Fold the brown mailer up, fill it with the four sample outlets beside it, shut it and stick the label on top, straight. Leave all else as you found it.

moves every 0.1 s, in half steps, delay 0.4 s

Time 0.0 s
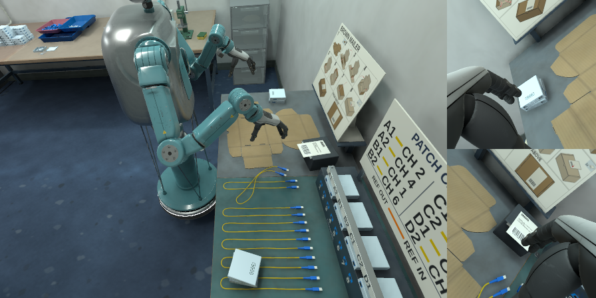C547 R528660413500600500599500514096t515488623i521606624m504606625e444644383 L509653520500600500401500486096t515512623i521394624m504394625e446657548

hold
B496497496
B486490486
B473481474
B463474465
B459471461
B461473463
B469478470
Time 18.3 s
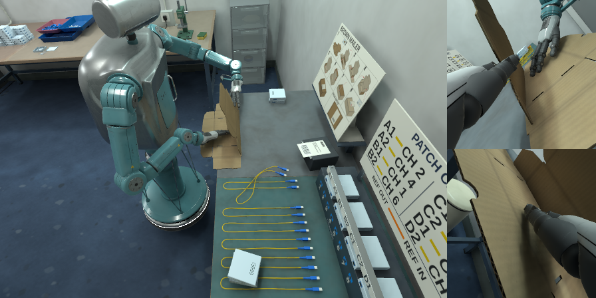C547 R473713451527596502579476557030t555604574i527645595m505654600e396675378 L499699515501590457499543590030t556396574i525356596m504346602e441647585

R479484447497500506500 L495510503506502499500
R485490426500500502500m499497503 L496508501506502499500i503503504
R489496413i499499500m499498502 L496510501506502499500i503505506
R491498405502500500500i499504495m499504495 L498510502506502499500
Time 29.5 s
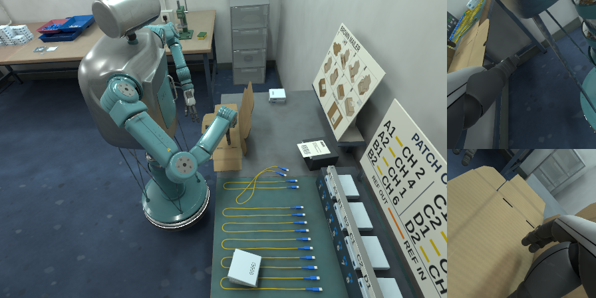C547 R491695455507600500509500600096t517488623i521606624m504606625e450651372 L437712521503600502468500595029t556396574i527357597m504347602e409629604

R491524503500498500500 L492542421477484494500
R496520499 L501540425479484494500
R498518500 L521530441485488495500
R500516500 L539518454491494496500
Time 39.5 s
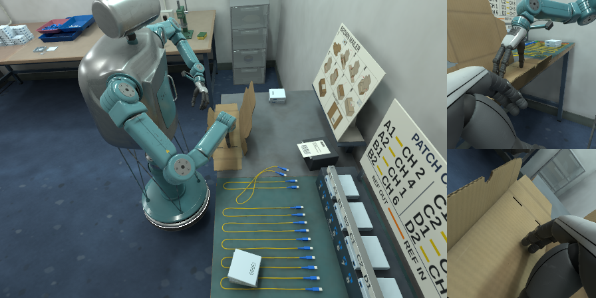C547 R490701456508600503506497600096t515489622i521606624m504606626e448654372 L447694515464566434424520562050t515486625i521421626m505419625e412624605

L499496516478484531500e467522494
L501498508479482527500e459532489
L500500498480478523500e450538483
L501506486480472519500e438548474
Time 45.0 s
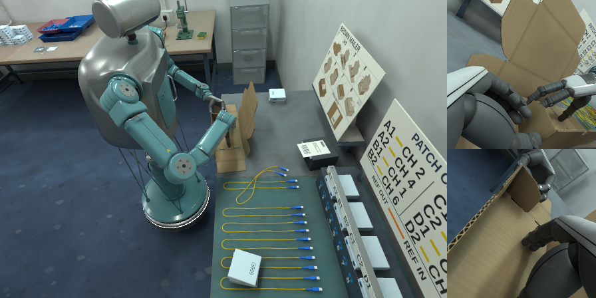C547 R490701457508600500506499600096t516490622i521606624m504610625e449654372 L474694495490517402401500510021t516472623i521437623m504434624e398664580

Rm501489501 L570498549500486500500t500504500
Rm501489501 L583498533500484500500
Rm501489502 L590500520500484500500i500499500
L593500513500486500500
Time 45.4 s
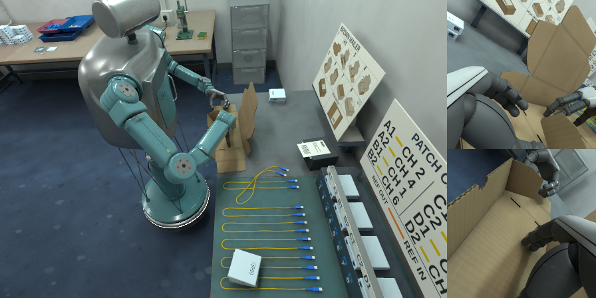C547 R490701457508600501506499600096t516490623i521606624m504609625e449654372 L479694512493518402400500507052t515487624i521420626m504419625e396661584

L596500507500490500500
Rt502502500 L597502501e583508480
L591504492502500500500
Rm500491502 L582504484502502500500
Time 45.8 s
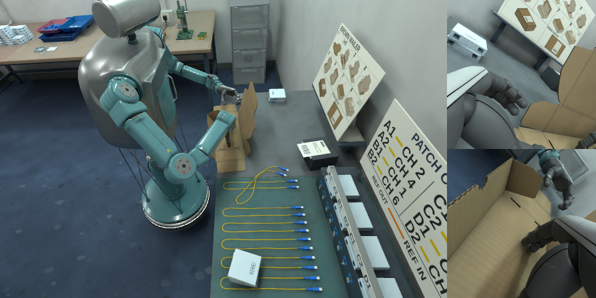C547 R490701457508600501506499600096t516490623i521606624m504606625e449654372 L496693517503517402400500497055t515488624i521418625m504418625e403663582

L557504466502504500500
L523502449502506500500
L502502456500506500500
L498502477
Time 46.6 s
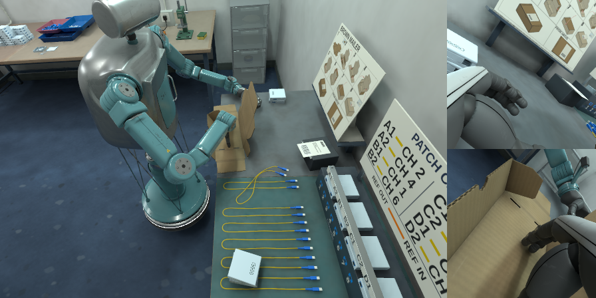C547 R490700457508600501506498600096t516490622i521606624m504606625e448653372 L520694508500517401400500500055t515488624i521418625m504418625e429667571

L502500500
Rt501502500
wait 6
Rm501491502
hold
hold
Rm501492502
hold
hold
hold
hold
hold
L494502497500494500500t500502500i500498500m500498500
L491500494500488500500t500503500i500497500m500496500
L492500497500490500500t500503500i500497500
Rm501492501
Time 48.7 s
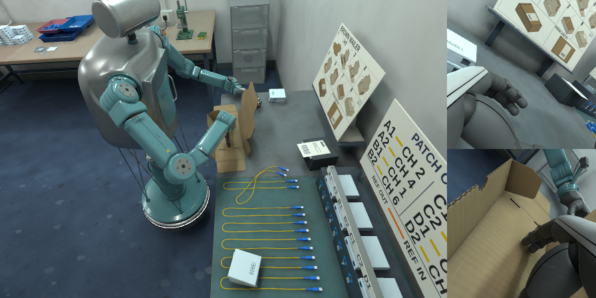C547 R490700457508600502506498600096t516491622i521606624m504606626e448654372 L520694508501517401400500500055t515488624i521418625m504418625e429667570

hold
Rt500502500
hold
hold
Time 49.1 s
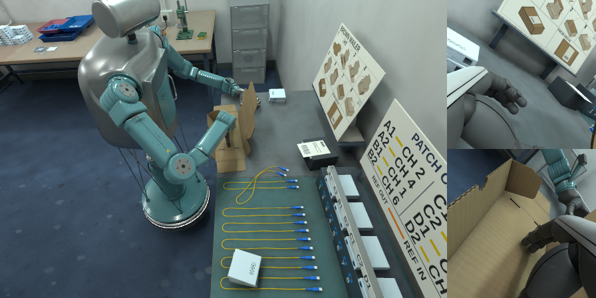C547 R490700457508600502506498600096t516491622i521606624m504606626e448654372 L519694507506517402400500494060t515491624i521416626m504415625e426668571

hold
Rt500502501
hold
L489500496t500494500i500505500m500505500
L465500492t500488500i500510500m500510500
L448500486t500487500i500512500m500512500
L444500482t500489500i500512500m500512500
Rt500502500 L449500477t500498500i500505500m500505500e463498514
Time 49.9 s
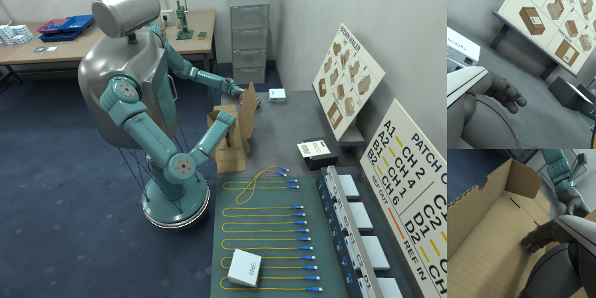C547 R490700457508600501506498600096t516490622i521606624m504606625e448654372 L519694507506517402400500494061t515491624i521415625m504415625e425668571

L461502471t501495499i500505499e474498508
L472502462t501485496i499511497m500505498e486502499
L484500456t502475492i499517495m500509497e496508491
L490500455t503476492i499517495m500510497e502508488
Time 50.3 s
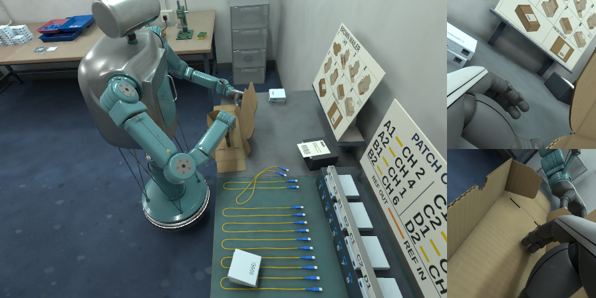C547 R490700457508600501506498600096t516490622i521606624m504606625e448654372 L510694505507517402400500493036t515478624i521427626m504426625e417669573

L496500455t502484494i500512496m500508498e506508487
L496500457t501495500i500506499m500505500e508506487
Rm500496502 L494500456t499520508i501490504m500495504e508506487
L493500458t499524508m500494503e508506489
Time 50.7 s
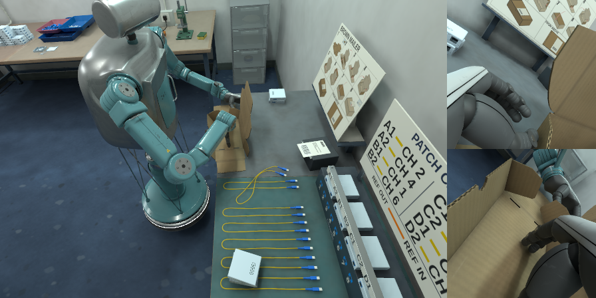C547 R490700457508600501506498600096t516491622i521606624m504606625e448654372 L503694497507517402400500493004t516458619i520442622m504435623e414669573

Rm499507501 L491502460t500526508m500494502e506506489
Rt499498501m498512501 L488502465t500528506e504506491
Rm498515500 L490500476t500525505e501504494
Rm498517500 L491502484t500523504e499502496
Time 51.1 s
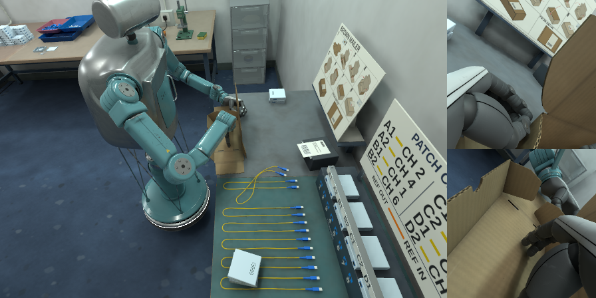C547 R490700456508600502506498600092t516492622i521606624m506593626e448653372 L502694489507517402400501493000t515452618i521439624m504437624e416670571

Rt500499500m498517499 L492502488t500521503e498502498
Rm497516499 Le496502497
Rm497512499 Lt500517501
Rt500502500
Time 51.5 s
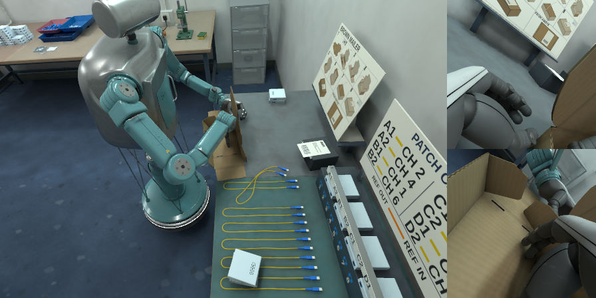C547 R489700456508600502506497600096t515490623i521606624m505596626e448653372 L501694485507517402400500493020t515469623i521434626m504434625e416671570

Rt500502500 Lt500514501
Rt500503500m498505499 Lt500513501
Rm498504499
Rt500504500m498503499 Lt500512501
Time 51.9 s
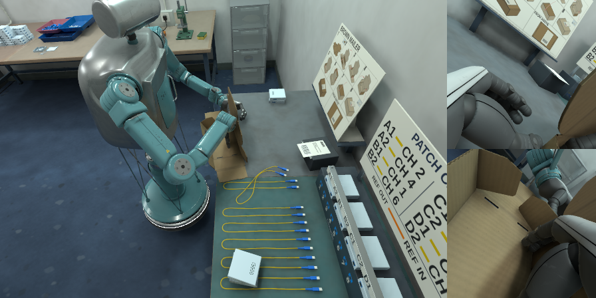C547 R489701456508600502506498600096t515488623i521606624m504609625e448653372 L501694485507517402400500493026t515475625i521434626m504434625e416671570

Rt500504501m498502500 Lt500511501
Rm498501500
Rm498500500 Lt500510501
Rm498500500
Rm498499500 Lt499509501
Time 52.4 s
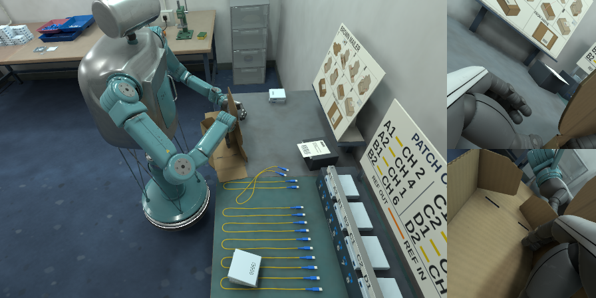C547 R489701456508600501506499600096t515489622i521606624m504611625e448653372 L501694485507517402400500493027t515475625i521434626m504434625e416671570

hold
Rm498498501 Lt499509501
Lt499508501
Rm499497501
Rm499496501
Lt500508501
Rm499496501
Rm499495501 Lt500507501
hold
Rm499494502
Rt501504501 Lt499507501
Rm499494502
Rm499493501 Lt499506501
hold
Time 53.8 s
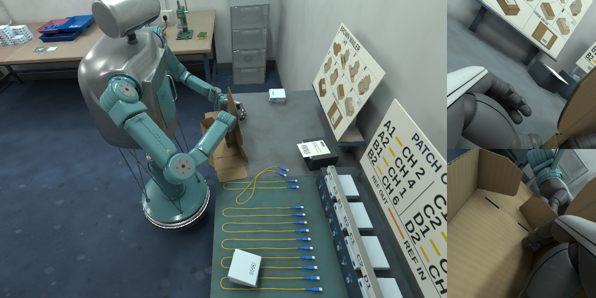C547 R489701456508600501505498600096t515489622i521606624m504608625e448653372 L500694485506517402400500494025t515474625i521434626m504434625e416671570

hold
hold
Rm500493502
Rm500492502
hold
Lt500506501
hold
Rm499491501
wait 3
Rm499492502
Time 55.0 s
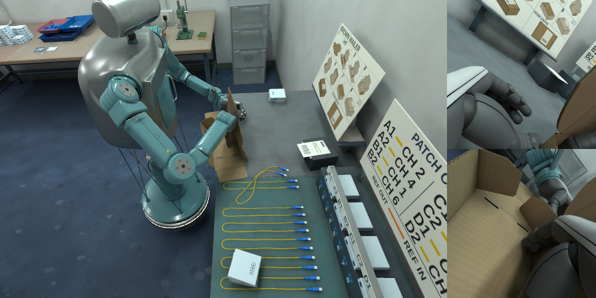C547 R489701457508600501505498600096t515489622i521606624m504608625e448654372 L500694485506517402400500494024t515473625i521434626m504434625e416671570

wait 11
L499502496t500506500
L506502503500498502500t500512500i500494500m500494500
L512502512498498502500t500520499i500489499m500489500
L516502525t500527498i500484499m500484500
L512502535498500500500t500526498i500486500m500486500
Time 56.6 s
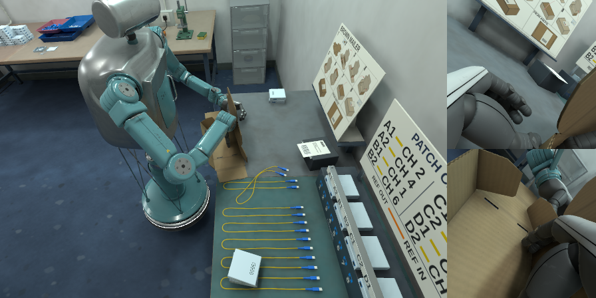C547 R489700457508600502505498600096t515489622i521606624m504606625e448654372 L500694484506517402400500494024t515473625i521434626m504434625e416671570

R501504494 L507502542500502500500t500520498
R499494492496500501500 L500502547500504500500t501511498
R494490475496494501500t501501500m500492501 L488500547t500498501
R487490459498486502500t500498500m501497500 L476500540500502500500t500489502
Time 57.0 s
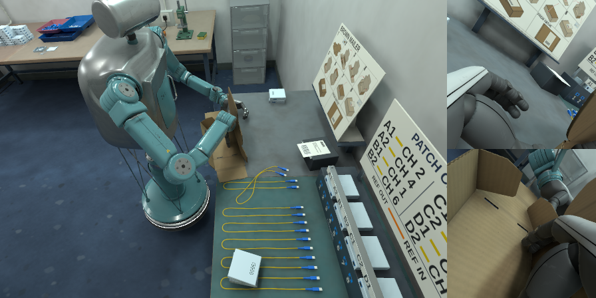C547 R489700457508600502505498600096t515489623i521606624m504607625e448654372 L502694488507516402400500493055t515491624i521421625m504421625e416671570

R481494448500480500500t499497500m501505499 L481500525t499487502
R481500446500478500500m501507499
R487508461500484500500t499498500m500507499 Lt500495500
R493514481500492500500
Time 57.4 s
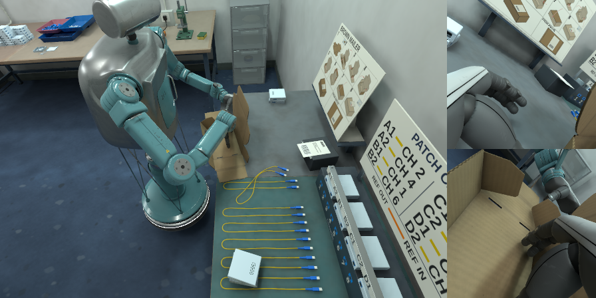C547 R488699453507600500502500600095t516492623i521606624m503599627e448652370 L501694497505516401400500495074t516504623i521415626m504415625e413669573

R497518493t500499500
R498516500
R500516500498500502500
hold
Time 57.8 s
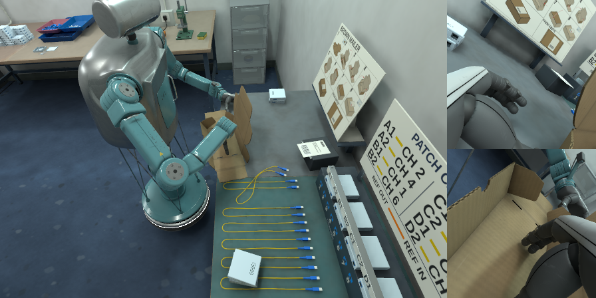C547 R485700443508600501489499599096t515488623i521606624m504606626e444649363 L499694499505516401400500495062t515492624i521415626m504415625e410669575

hold
L495500485t500496500i500502500m500503500
L485500469t500494500i500505500m500505500
L478502464
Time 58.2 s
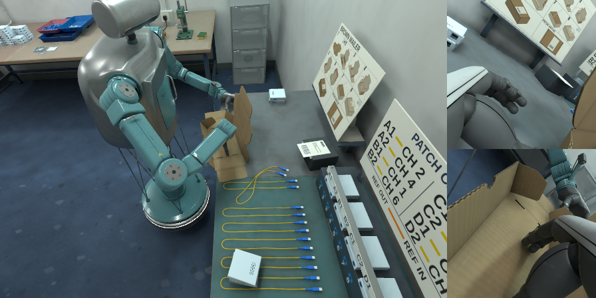C547 R485701444508600503488498599096t515487623i521606624m504606625e443649363 L499694499505516401400500495062t515492624i521415626m504415625e410669575

Rt500501500 L478502465t500495500i500505500m500505500
L480500464t500500501i500501500m501500500
Rm499502501 L482500462t500493500i500505500m500503500
Rt500502501 L489500459t501482497i499512498m500506499
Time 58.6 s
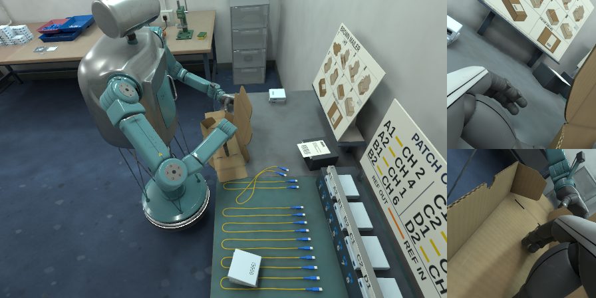C547 R485701444508600503488498599096t515487623i521606624m504606625e443649363 L496694494505516401400500495053t515487624i521419626m504419625e409669573

L497500463t502472493i499519496m500510498
R498514500 L502500476t500504500i500498500m500501500
Rm499502501 Lt499515502
Lt499523504i501487502
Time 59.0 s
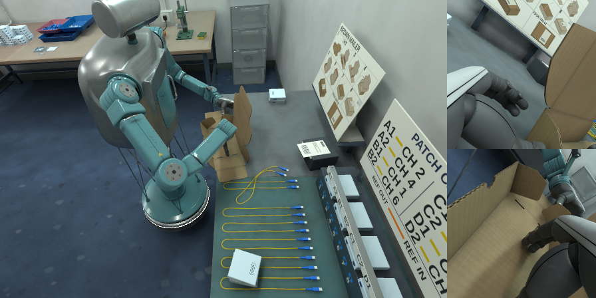C547 R485701443508600503488498599096t515487623i521606624m504606625e443649363 L492694486505516401400500495041t515480624i521425625m504422625e408671571

Lt499515502i500496501
Lt500509500
Lt500505500i500501500
Lt500501500
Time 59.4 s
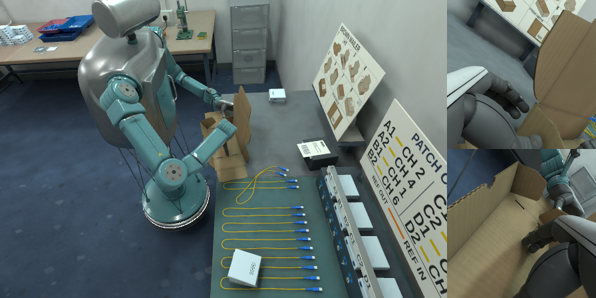C547 R485701443508600503488498599096t515488623i521606624m504606625e443649363 L492694483505516401400500495044t515483624i521424625m504424625e409672570

Rm500503501 Lt500498500
L500500498t500498500i500503500m500502500
L503500484t500491500i500509500m500508500
L504502468t500487500i500511500m500511500
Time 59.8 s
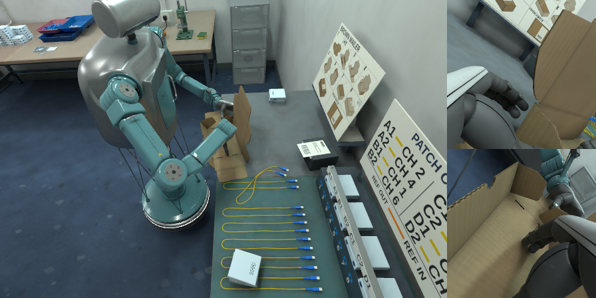C547 R485701443508600503488498599096t515488623i521606624m504606625e443649363 L493694483504516401400500495052t515491624i521423626m504424625e409671570

Rt501502500 L506502465t500487500i500506500m500504500
L508500469t500488500i500500499m500505501
Rm499503500 L505500472t501497499i500505499m500501500
L500500478t501499499i500507498
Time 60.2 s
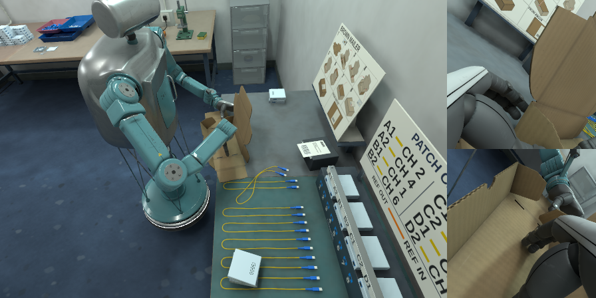C547 R485700443508600503488498599096t515488623i521606624m504606626e443649363 L493694480504516401400500495040t515485625i521430626m504430625e411672569

L499502486t501497499i500511499m500504499
Rm499503500 L498502489t501494499m500504499
L499502494t501493499m500504499
L501500496t501492499i500506499m500504500
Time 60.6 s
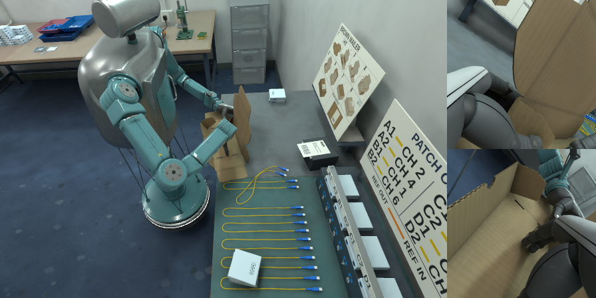C547 R485700443508600503488497599096t515488623i521606624m504606626e443649363 L494694475505516401400500495029t515476624i521432625m504434625e414673567

Lt500492498i499506498m500504499
Rt501503500 Lt500492498i499507498m500504499
Rt501504500 Lt500494499m500504499
Lt500499500i500503500m500502500
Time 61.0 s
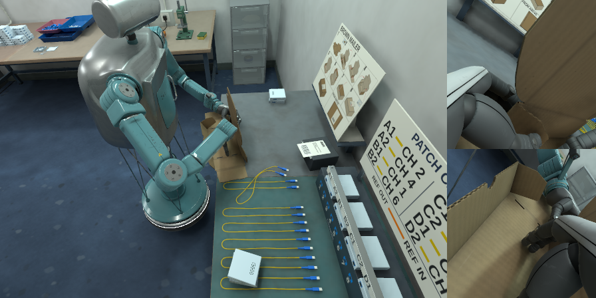C547 R485701443508600503488498599096t515489623i521606624m504606625e443649363 L493694473505516401400500495018t515472623i521440625m504438624e414673566

Lt500501501m500502500
Lt500504501i501500501m500501500
hold
hold
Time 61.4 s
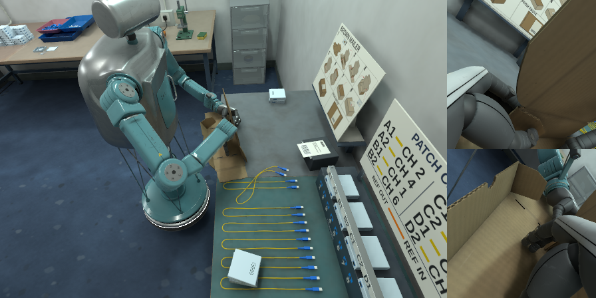C547 R485701443508600503488498599096t515489622i521606624m504607625e443649363 L493694473505516401400500495009t515467623i520443624m504441624e415673566

Lt500502501i500491500m500493501
Rm499501501 Li500490500m500492501
Lm500492501
Li500497500m500498500
Lm500501500
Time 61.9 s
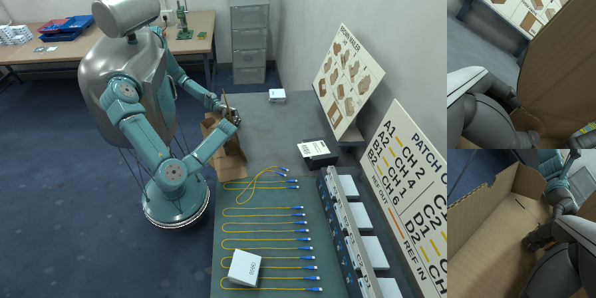C547 R485700443508600503488498599096t516490622i521606624m504607625e443649363 L493694473505516401400500495013t515470623i521442625m504441625e415673566

hold
Li499502500
hold
hold
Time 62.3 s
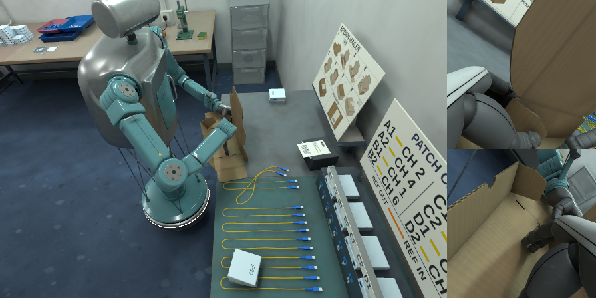C547 R485700443508600503488498599096t516490622i521606624m504607625e443649363 L493694473504516401400500495024t515472624i521433625m504432626e415673566

Li500502500
hold
Li500502500
Li500503500
Rm499501500
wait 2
Rt500502501
Li501502499
Lt501499500
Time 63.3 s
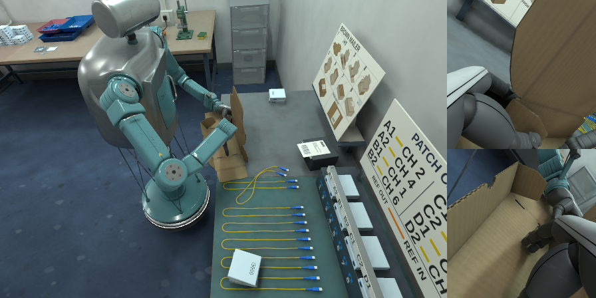C547 R485700443508600503488498599096t516490622i521606624m504607625e443649363 L493694473505516401400500495023t515472624i521434626m504434626e415673566

hold
Lt501498500
hold
hold
Lt500499500i499502500
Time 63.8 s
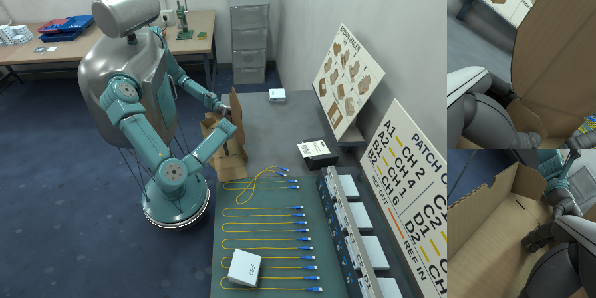C547 R485700443508600502488498599096t515490623i521606624m504606625e443649363 L493694473505516401400500495023t515472624i522435625m504434626e415673566

Rm499502501
hold
hold
Lt500499499i500502499
hold
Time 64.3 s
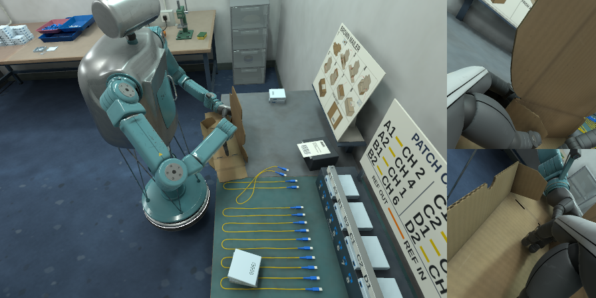C547 R485700443508600503488498599096t515490623i521606624m504606625e443649363 L493694473505516401400500495022t515471625i521435626m504434626e415673566

hold
hold
hold
Lt499500500
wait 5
Lt500500501
hold
hold
Rm499503500
hold
hold
hold
Lt501499499
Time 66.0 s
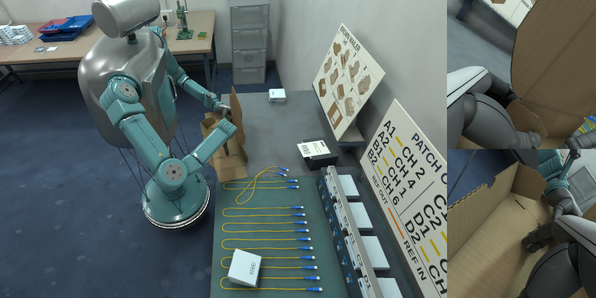C547 R485700443508600503488498599096t515490623i521606624m504606625e443649363 L493694473505516401400500495022t515472625i521435625m504434626e415673566

Rt501502500
hold
R498508500
R496500501
R496492501m500502501
R498488502t500498501 Li500502500
R501490506498502500500t499496500m501498500 L503500505500502500500
R504496513500506500500 L510500510500506500500
R504500521500508500500 L515500517500510500500
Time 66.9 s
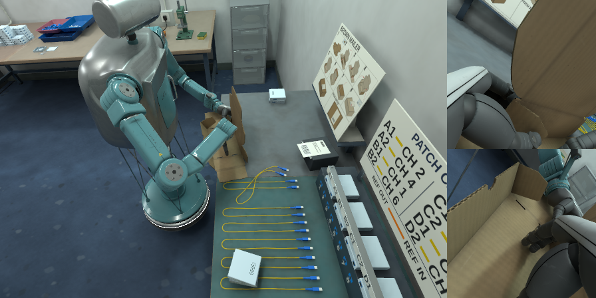C547 R484700443507600502488499599096t516492623i521606624m503609625e443649363 L493694473505516401400500495022t515472624i521435625m504434626e415673566

R506500525500512500500m500499500 L520500524500512500500
R507500530500514500500 L522502526500512500500i500499500
R508500532500514500500 L522500526500512500500t499499500
R508500532500514500500 L524500527500514500500
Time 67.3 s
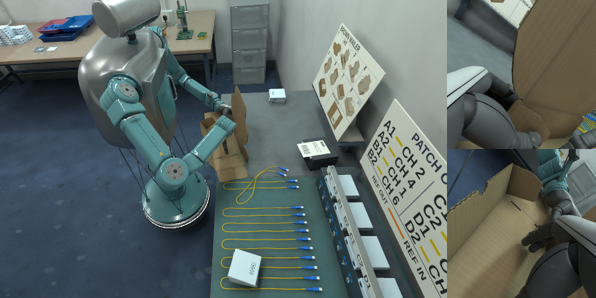C547 R485699446507600501492500600096t515488623i521606624m504607626e445649364 L495694475500516401400500499021t516472624i521436625m504434626e417673567

R506500532500512500500 L522500524500514500500
R505500527500512500500 L518500522500512500500e527490507
R504500523500510500500 L515500517500510500500
R503506515500506500500 L510502512500506500500
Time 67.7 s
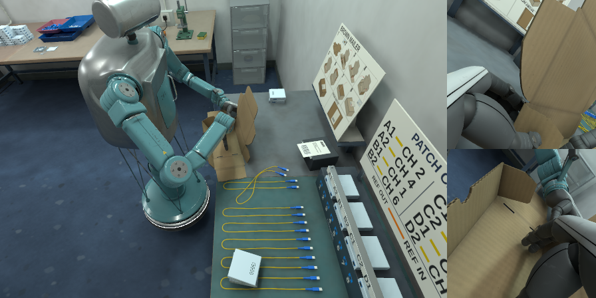C547 R486699451507600500501500600096t515488623i521606624m504606626e446651367 L499694480493516402400500508022t515472624i521435625m504434626e420672568

R503514507 Lt500501500
R500518500 L502500500
R498516500
R498516498
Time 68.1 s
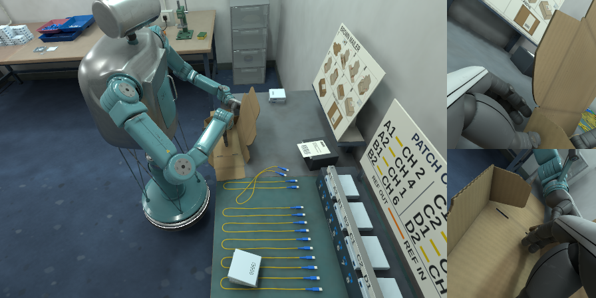C547 R487699457507600499509500600096t515488623i521606624m504606626e448653372 L502694484484516403401500516021t515471624i521435625m504434626e425670569

Lt501500500
hold
R498514498496500501500
Rm501502500 Lt500499500
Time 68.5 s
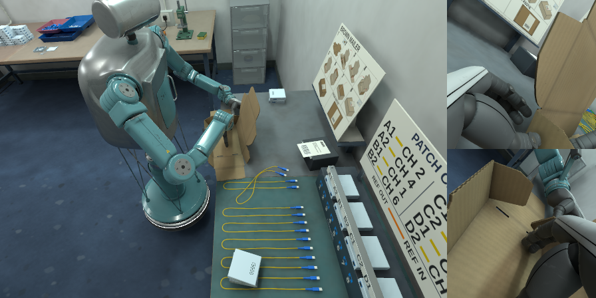C547 R488700458508600501509499600096t515488623i521606624m504606625e448654372 L502694484484516403401500516022t515472624i521435625m504434626e426670569

hold
hold
hold
hold
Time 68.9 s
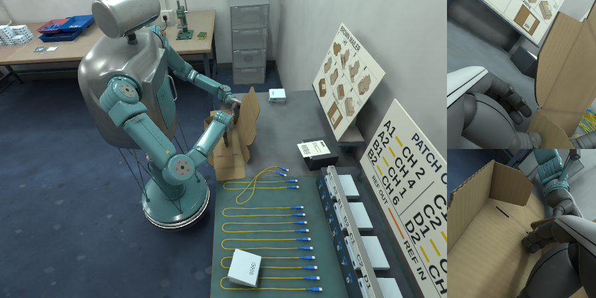C547 R488701458508600502509498600096t515488623i521606624m504605625e447655372 L502694484484516403401500516022t515472624i521435625m504434626e426670569

Rm500502501
hold
Rt500501499m500503501
hold
Rt500502500
Rt501504501
Rt501505502
hold
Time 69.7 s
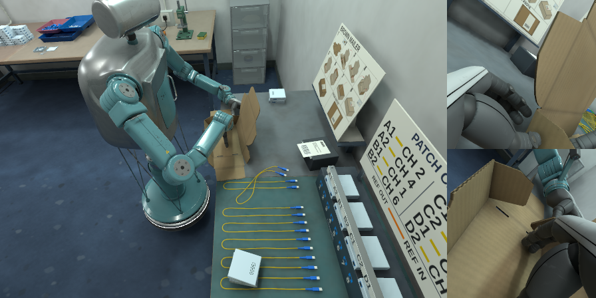C547 R488701458508600501510498600096t515488622i521606624m504606625e447655372 L502694484484516403401500516022t515472624i521435625m504434626e426670569

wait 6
Rm501503501
Lt500501500
hold
Rt500503500m500503500
Lt500499500
Rt500504501 Lt500499500
Rm500503500
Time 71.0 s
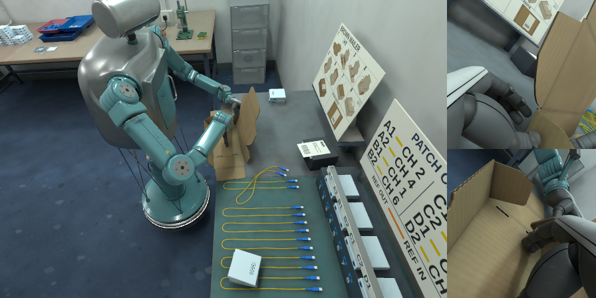C547 R488700457508600501509498600096t516490623i521606624m504606626e447655372 L502694484484516403401500516022t515472624i521435625m504434626e426670569

hold
hold
hold
hold
hold
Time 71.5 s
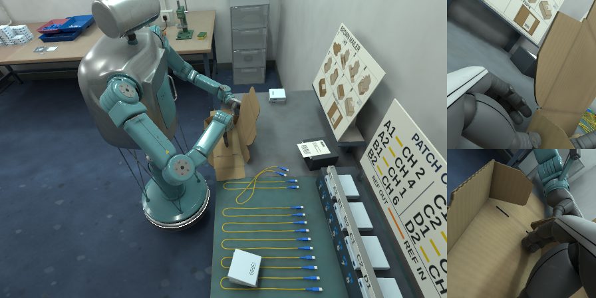C547 R488700457508600501510498600096t515490623i521606624m504606625e447655372 L502694484484516403401500516022t515472624i521435625m504434626e426670569

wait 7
Rm500503499
Rt501503500
hold
Rt501503501
Rt501503501
Rm500502501
hold
L501500504t500503500i500497500m500498500
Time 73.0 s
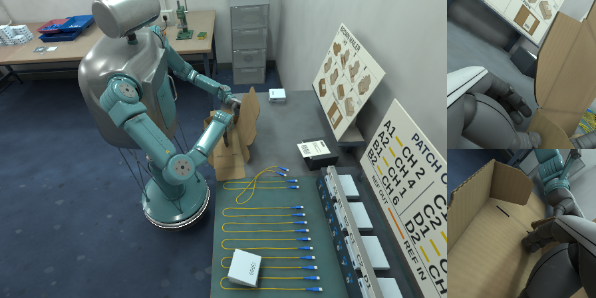C547 R488701457508600500509499600096t515490623i521606624m504607624e447655372 L502694484484516403401500516022t515472624i521435625m504434626e426670569

L499500526500490500500t500510500i500491500m500492500
L495498550500482500500t500514500i500486500m500487500
Rm499503501 L482494566504482501500t500512500i500488500m500488500
R498512500 L470488576508486499500
R500502500 L461486580510490500500i500497500
